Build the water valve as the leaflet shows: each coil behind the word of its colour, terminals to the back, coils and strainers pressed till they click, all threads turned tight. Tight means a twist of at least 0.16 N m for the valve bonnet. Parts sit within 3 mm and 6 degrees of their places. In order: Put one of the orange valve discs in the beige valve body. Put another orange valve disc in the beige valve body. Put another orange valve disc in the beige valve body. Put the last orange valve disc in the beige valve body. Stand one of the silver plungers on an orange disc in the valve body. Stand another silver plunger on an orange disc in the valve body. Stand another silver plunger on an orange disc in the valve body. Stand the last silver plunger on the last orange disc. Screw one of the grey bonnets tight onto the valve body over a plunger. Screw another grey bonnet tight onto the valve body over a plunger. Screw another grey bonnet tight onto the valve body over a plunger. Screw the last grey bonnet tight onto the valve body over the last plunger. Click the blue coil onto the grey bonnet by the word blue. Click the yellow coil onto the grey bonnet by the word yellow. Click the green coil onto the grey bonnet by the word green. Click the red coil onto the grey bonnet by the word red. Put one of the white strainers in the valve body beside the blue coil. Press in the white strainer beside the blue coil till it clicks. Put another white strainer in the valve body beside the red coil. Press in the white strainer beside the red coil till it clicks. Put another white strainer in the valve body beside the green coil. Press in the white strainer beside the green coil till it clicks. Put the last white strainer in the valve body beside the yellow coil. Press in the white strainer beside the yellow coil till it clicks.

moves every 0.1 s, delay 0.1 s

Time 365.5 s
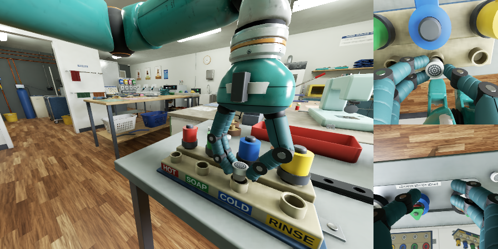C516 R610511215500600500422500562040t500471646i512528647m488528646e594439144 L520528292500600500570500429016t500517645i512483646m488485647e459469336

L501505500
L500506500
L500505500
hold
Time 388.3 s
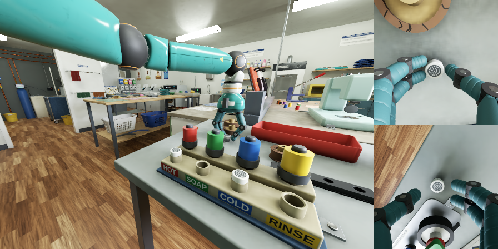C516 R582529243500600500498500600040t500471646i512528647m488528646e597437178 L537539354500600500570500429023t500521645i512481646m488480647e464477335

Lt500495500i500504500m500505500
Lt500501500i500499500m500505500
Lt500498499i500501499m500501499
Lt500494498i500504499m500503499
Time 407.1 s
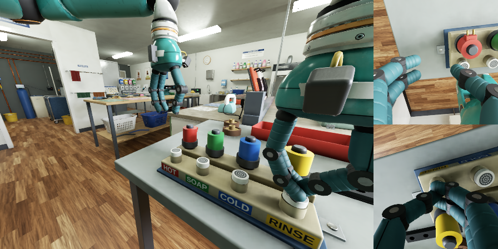C516 R535529281500600501434500575000t500499643i512501645m488503644e575440225 L487511331500600499570500429040t500529646i512472647m488472647e413454329

R501512499
R501512498
R501512498
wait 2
R501506498e498499501 L501496501t500503500i500497500m500498500
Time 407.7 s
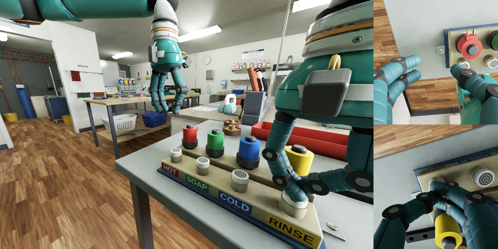C516 R535529281500600501434499575000t500500642i512501644m488502644e575441226 L487511331500600499570500429040t500529646i512472647m488472647e413454329

R501500498t500520487i500484491e498496500 L501492501
R501497498t500508494i500494496m500495496 L500488500i500498500
R500493498t500486501i500514501m500513501 L499485499
R500488500t500471503i500526502m500526502 L498480499
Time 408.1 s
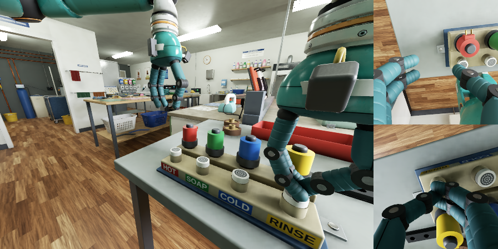C516 R535528280500600500434500575000t500499643i512502645m488504644e575439225 L487507331500600499570500429044t500532646i512470647m488470647e412453329

R500485500t500471503i500527502m500526503 L493479499
R500480500 L483480498500500500500
R500473500 L474482496
R500464499e497482490 L470488495
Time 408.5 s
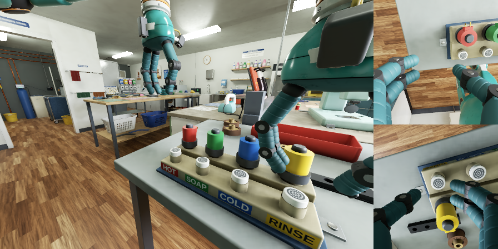C516 R535520280500600500434500575041t500470645i512528646m488529647e574436223 L482498330500600500570500429044t500532646i512470647m488470647e409450326

R500458496e497479487 L471494495
R502456487e502477480 L478498496
R504460477e507479474 L485500498
R506471470e510483471 L493500499
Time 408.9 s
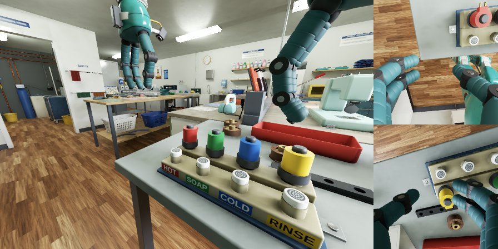C516 R535502276500600500434500575044t500469645i512530646m488530647e575428217 L471496328500600500570499429044t500532646i512470647m488470647e398446318

R505483469e510487472
R504495474e509493479
R503499482
R501500491
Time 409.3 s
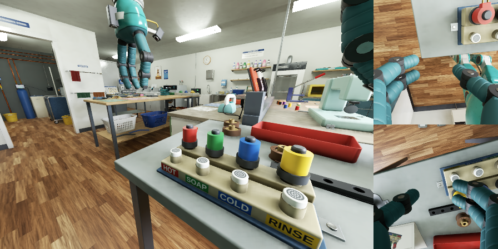C516 R537496264500600500434500575045t500469645i512530646m488530647e578422205 L470495328500600499570499429044t500532646i512470647m488470647e396446317

hold
R500500500
L500501500
hold
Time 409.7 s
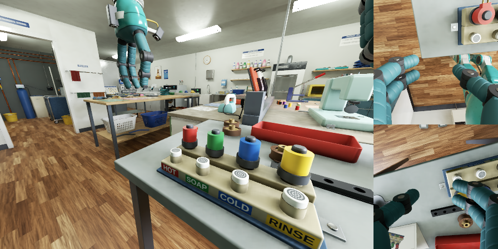C516 R537496263500600500434500575045t500469645i512530646m488530647e579421203 L470495328500600500570499429044t500532646i512470647m488470647e396446317

hold
hold
hold
hold
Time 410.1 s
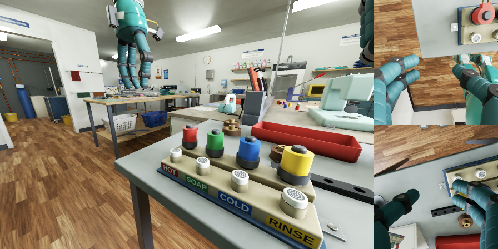C516 R537496263500600500434500575045t500469645i512530646m488530647e579421203 L470496328500600500570500429044t500532646i512470647m488470647e396446317

hold
hold
hold
hold
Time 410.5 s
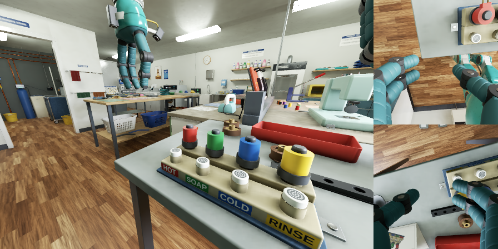C516 R537496263500600500434500575045t500469645i512530646m488530647e579421203 L470496328500600500570499429044t500532646i512470647m488470647e396446317

done
